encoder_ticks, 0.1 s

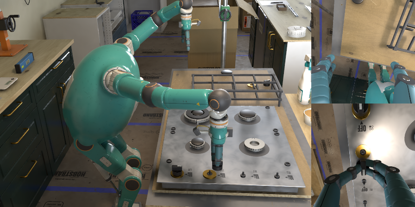R joints 97 95 -58 28 87 -104 -122, 417 -736 121, 0 0 -100, 16 99 0, 5, tips 0 -11 143, 12 12 146, -12 11 146. L joints 120 78 -54 104 -66 115 -29, 446 242 231, 0 1 -100, 0 -100 -1, 126, tips 0 75 145, 12 -74 147, -12 -74 147. Torso joints 386. Base. Camera 182 -1734 868, 3 89 -45, 100 -6 -5
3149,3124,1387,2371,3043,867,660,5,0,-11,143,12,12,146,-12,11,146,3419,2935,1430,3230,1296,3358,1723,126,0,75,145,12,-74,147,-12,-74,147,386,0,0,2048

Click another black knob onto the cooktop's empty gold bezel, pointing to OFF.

3139,3129,1392,2367,3055,861,652,0,0,21,122,12,-17,130,-12,-18,129,3419,2935,1431,3230,1296,3358,1724,126,0,75,145,12,-74,147,-12,-74,147,386,0,0,2048
